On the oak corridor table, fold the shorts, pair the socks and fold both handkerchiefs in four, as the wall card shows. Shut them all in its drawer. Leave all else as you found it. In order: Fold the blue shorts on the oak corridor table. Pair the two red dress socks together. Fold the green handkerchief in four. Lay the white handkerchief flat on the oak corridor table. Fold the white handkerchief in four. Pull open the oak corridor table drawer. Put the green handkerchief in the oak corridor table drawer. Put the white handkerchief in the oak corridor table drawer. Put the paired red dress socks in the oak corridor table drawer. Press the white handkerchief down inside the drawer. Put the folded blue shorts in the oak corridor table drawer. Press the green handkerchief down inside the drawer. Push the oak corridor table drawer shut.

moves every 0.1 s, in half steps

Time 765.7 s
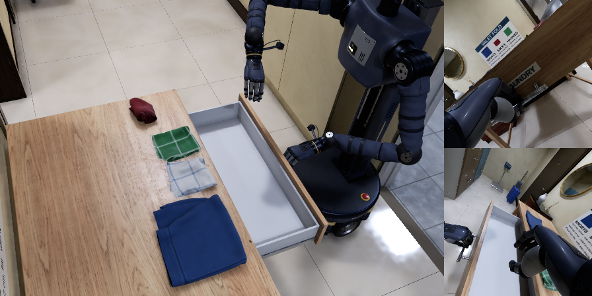C548 R552773567501598479505479402030t515524624i521569626m504570625r488569621l472572609e560728679 L588848543447582477577557529000t515460624i521446625m504447625r488444621l473446609e699797522

L519498507
L522498509
L522498509
L522498509
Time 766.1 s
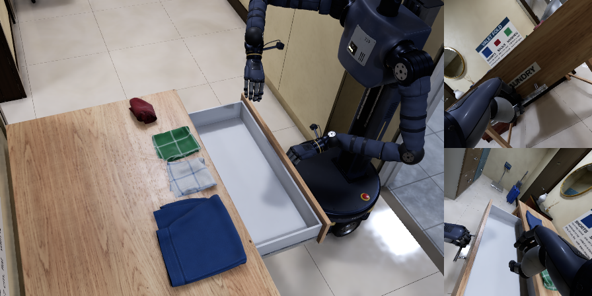C548 R552773567501598479505479402030t515524624i521569626m504570625r488569621l472572609e560728679 L591848544447582477577557529000t515460624i521446625m504447625r488444621l473446609e701797522

L522498509t502475489
L522498509
L522498509
hold
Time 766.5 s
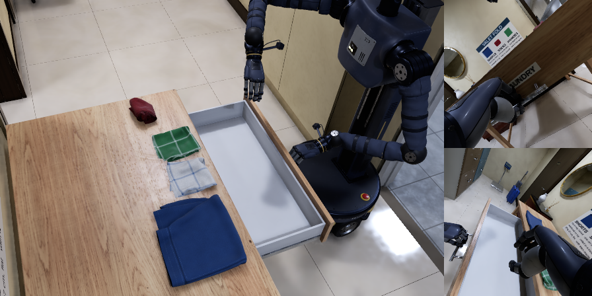C548 R552773567501598479505479402030t515524624i521569626m504570625r488569621l472572609e560728679 L595848546447582477577557529000t515460624i521446625m504447625r488444621l473446609e703797522

hold
L507498504
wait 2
L511498505
L514498507
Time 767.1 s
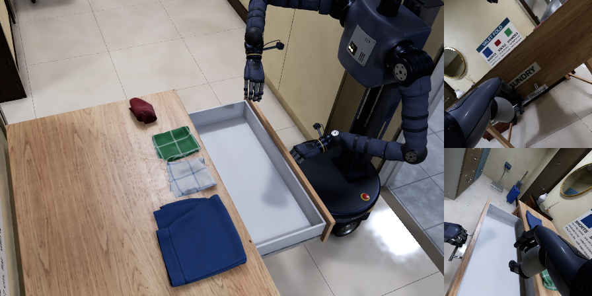C548 R552774567501598479505479402030t515524624i521569626m504570625r488569621l472572609e560728679 L595848546447582477577557529000t515460624i521446625m504447625r488444621l473446609e704796522

L517498506
L517498506
L517500506
L518498509
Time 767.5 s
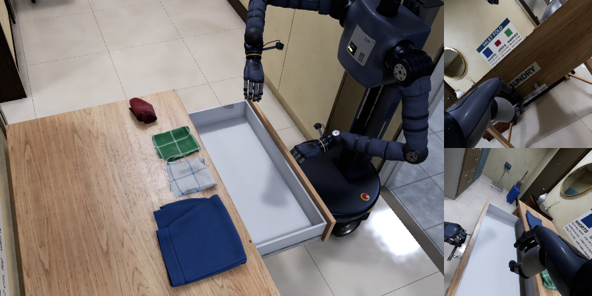C548 R552774567502598479505479402030t515524624i521569626m504570625r488569621l472572609e560728679 L596848546447582477577558529000t516459624i521445626m504446626r488443622l473445609e705796522

L518498509
L518498509t504471485i499518492m501509495r500504498l500502499
hold
hold
L512496508t501478490i494515494m500507497r500504499l500502500
